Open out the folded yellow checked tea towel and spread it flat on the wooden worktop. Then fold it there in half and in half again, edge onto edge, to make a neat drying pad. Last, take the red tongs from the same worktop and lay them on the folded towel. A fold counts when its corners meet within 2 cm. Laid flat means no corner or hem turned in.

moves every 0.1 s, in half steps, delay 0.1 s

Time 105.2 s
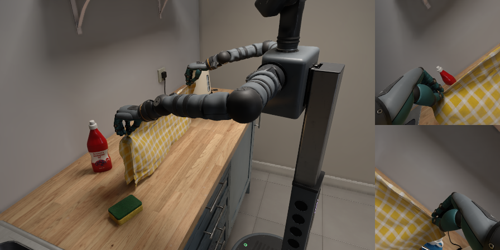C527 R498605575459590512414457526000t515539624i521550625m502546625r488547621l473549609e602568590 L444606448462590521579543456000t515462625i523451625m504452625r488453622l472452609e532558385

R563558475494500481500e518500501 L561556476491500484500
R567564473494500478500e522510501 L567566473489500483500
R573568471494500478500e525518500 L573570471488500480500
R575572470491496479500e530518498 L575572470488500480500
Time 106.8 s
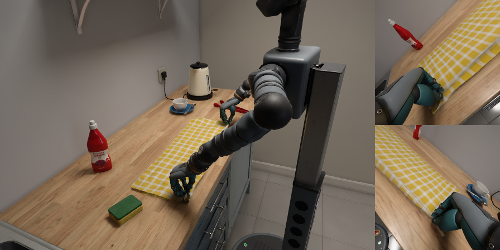C527 R546654556498599486400500509000t514539624i521550625m502547625r488547621l473549609e624578588 L492655428500600500584500446000t515461625i522451625m504452625r488453622l472452609e546561381

R502500501
hold
R502498501 L501496498
R496490503 L496488500501500503500
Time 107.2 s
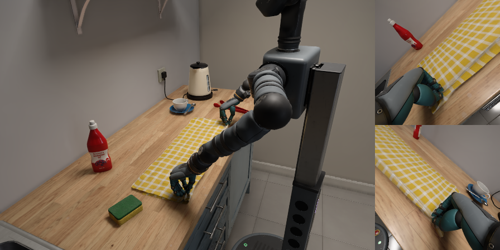C527 R546655556498599486400500509000t514539624i521550625m502547625r488547621l473549609e624578588 L492655428500600500584500446000t515461625i522451625m504452625r488453622l472452609e546561381

R491478504503502504500 L489476503502500505500
R480456507504506509500 L477454508505498507500
R471436512507510513500 L467434510508498511500
R462422516508512514500e493476505 L461420513508498514500
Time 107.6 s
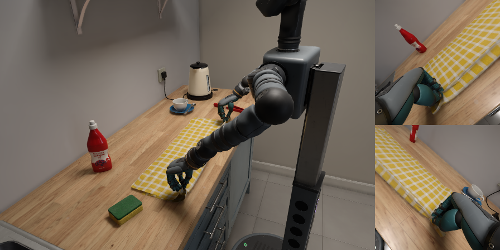C527 R542648557494599489401495512000t514539624i521550625m502547625r488547621l473549609e625576589 L488648430496600503584505446000t515461625i522451625m504452625r488453622l472452609e546558381

R457416516510512515500 L456414515508496515500
R453414515509512516500 L452412517509496516500
R453414515509512516500 L450412516510498515500
R450414516511510517500 L450412516510498515500
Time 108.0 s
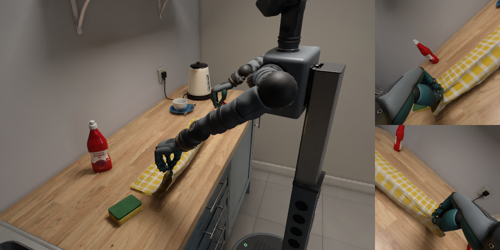C527 R531629561482598497404483520000t515539624i521550625m502547625r488547621l473549609e622572590 L477629433485598509584518449000t515462625i522451625m504452625r488453622l472452609e548549383

R448416515509508516500 L448414517509496516500
R448418517509506516500 L446416516509496516500
R448420517509506516500e462474502 L446418516509498516500m501508496e494484506
R450426516508506515500 L451426514509498516500e488484509
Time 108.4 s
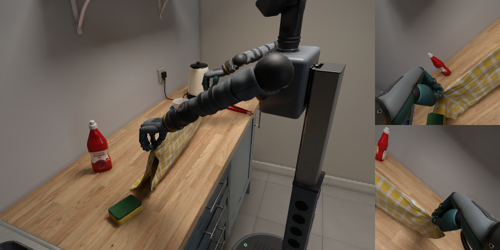C527 R519611565470595506408469524000t515539624i521550625m502547625r488547621l473549609e615568590 L465611437474595515583530452000t515462625i522451625m504452625r488453622l472452609e546540386

R457436513506506515500 L458434514508498514500e484482512
R470454509506504510500 L470452509506498510500e488488509
R485472508503504506500 L483470507503498506500e491498504
R495486504 L495484502
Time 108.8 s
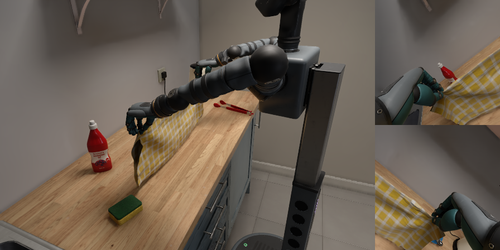C527 R509599567463592511412461526000t515539624i521550625m502547625r488547621l473549609e608563590 L456599440465592520580540455000t515462625i522451625m504452625r488453622l472452609e544536388

R502494501501500503500 L502494501
hold
hold
hold
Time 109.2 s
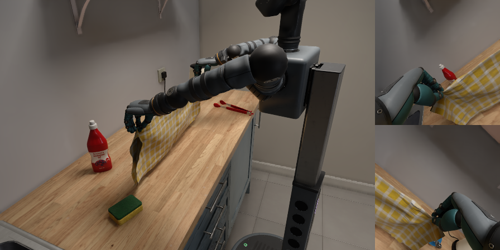C527 R509598567461591512413459527000t515539624i521550625m502547625r488547621l473549609e608563590 L455597440465592520580540456000t515462625i522451625m504452625r488453622l472452609e543536389

hold
hold
hold
hold
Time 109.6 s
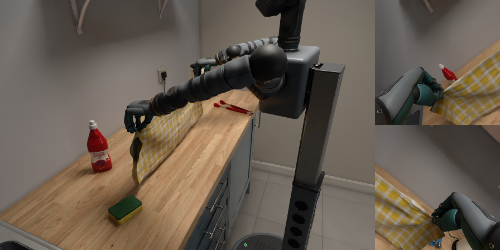C527 R509598567461591512412460527000t515539624i521550625m502547625r488547621l473549609e608563590 L455598440465592520580540456000t515462625i522451625m504452625r488453622l472452609e543536389

hold
hold
hold
hold
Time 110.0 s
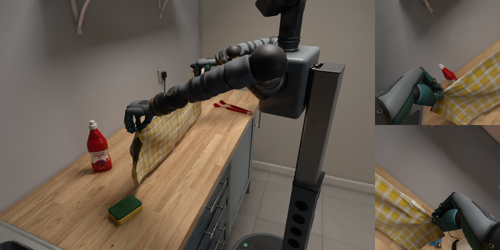C527 R509598567461591511412460527000t515539624i521550625m502547625r488547621l473549609e608563590 L455598440465592520580540456000t515462625i522451625m504452625r488453622l472452609e543536389

hold
hold
hold
hold
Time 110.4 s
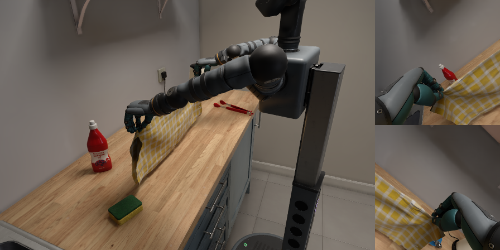C527 R509598567461591511412460527000t515539624i521550625m502547625r488547621l473549609e608563590 L455598440465592520580540456000t515462625i522451625m504452625r488453622l472452609e543536389

hold
R501500503 L502498501
R491500504 L492500502501500503500
R477500508503500504500 L477500508502500505500
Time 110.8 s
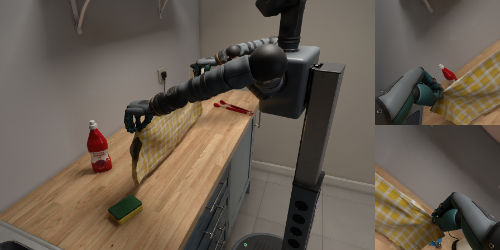C527 R508598568461591512413460527000t515539624i521550625m502547625r488547621l473549609e608563590 L455597441465591520580541456000t515462625i522451625m504452625r488453622l472452609e543536389

R457500516502500508500 L457500513503500506500
R443502521503500511500 L441500520506500510500
R437504525503500511500 L436502522506500510500
R435502524503500511500 L433502523506500510500
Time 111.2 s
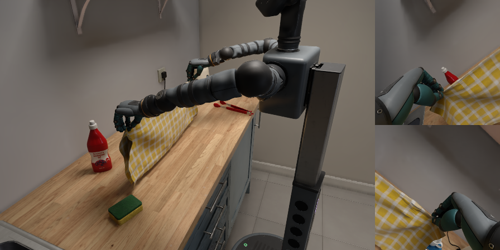C527 R497598571456589513415454526000t515539624i521550625m502547625r488547621l473549609e601565590 L443598444460589523577546457000t515462625i522451625m504452625r488453622l472452609e536544388

R435502524505500512500e449510488 L436500522505500512500
R437502523504500514500 L438500521505500512500
R451502519503500511500 L449502518506500510500
R465506515502500508500 L463504514504500509500
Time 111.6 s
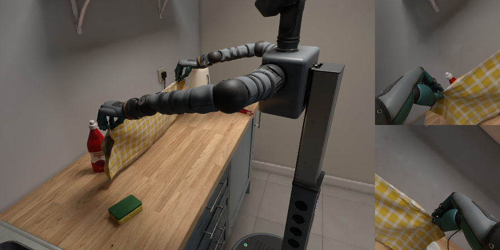C527 R481599577449585515419447524000t515539624i521550625m502547625r488547621l473549609e590568587 L427599450453584527574554459000t515462625i522451625m504452625r488453622l472452609e522556391

R479510509 L477508508
R491516504 L492514502
R507520499 L510520499500500500500
R522522496499502497500 L525522495499500497500
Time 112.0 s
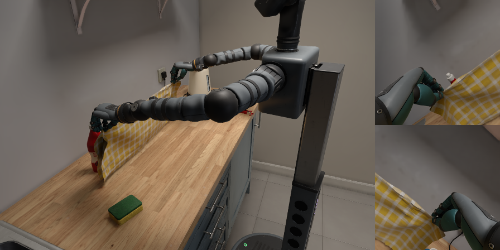C527 R477602578447583516420445524000t515539624i521550625m502547625r488547621l473549609e587571586 L423602451451583527572556459000t515462625i522451625m504452625r488453622l472452609e519561392

R538522493498502495500 L538522493497500496500
R548524492498500495500 L550524491497498494500
R559524491498500492500e537498511 L562524490495498493500
R567526491497500489500e537490511 L569526490494500490500
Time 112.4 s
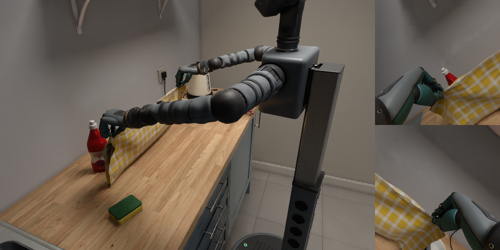C527 R485607576450585515418448525000t515539624i521550625m502547625r488547621l473549609e592573587 L431607449454585525575552459000t515462625i522451625m504452625r488453622l472452609e523560390

R569526490495500488500e543498509 L570528488494500490500
R567528489495498488500e544502508 L571532486492500489500
R567534486496498486500e540502506 L567534486492502489500
R563538484496498486500e538504505 L563540484493502487500
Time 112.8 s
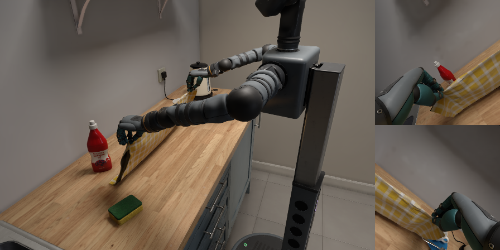C527 R500613573458590512414456526000t515539624i521550625m502547625r488547621l473549609e602573589 L446613446461590521578544456000t515462625i522451625m504452625r488453622l472452609e531557386

R560540482496496486500e533504502 L561542481493502487500
R558540481493496487500e531502501 L559542480493502487500
R560542482493498487500 L559542480493500487500
R559544484494498485500 L558542481492500489500
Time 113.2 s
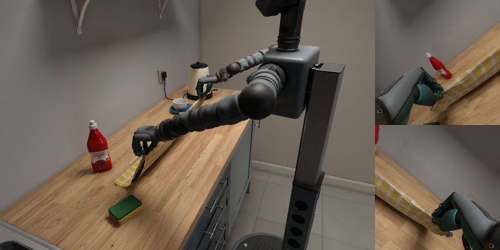C527 R513623569467594508410466526000t515539624i521550625m502547625r488547621l473549609e610573590 L459623442470594517582535454000t515462625i522451625m504452625r488453622l472452609e538556384

R557544483496496486500 L556544480492502489500
R553546481493494487500 L554546479493502487500
R551546482492492486500 L550546479493502487500
R547544485492490485500 L546546482494504490500
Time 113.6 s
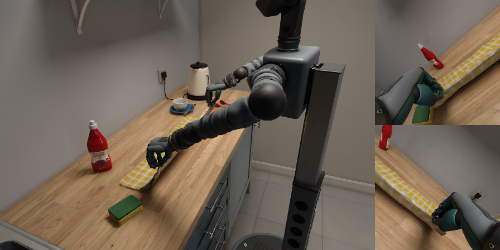C527 R525633565476597503406476524000t515539624i521550625m502547625r488547621l473549609e617575590 L471633437479597513584525452000t515461625i522451625m504452626r488453622l472452609e543556382

R542544486492490485500 L544546483493504492500
R542546486490490485500 L542546482493502492500
R542546486488488484500 L542546482493502492500
R542546486489488483500 L540546481496504491500
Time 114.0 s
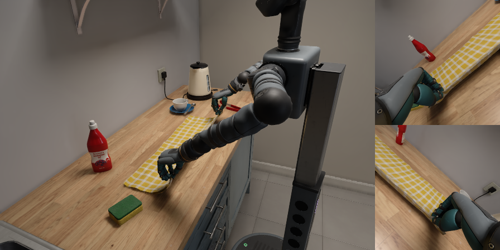C527 R535643561488599494402489517000t514539624i521550626m502547625r488547621l473549609e621576589 L481643434485599509584517449000t515461625i522450625m504452626r488453622l472452609e546558381

R539542487492490486500 L537542482497504494500
R533538489493492492500 L534538484
R530532491496494495500e503500499 L530530487498502499500
R523522495497494496500 L524522490
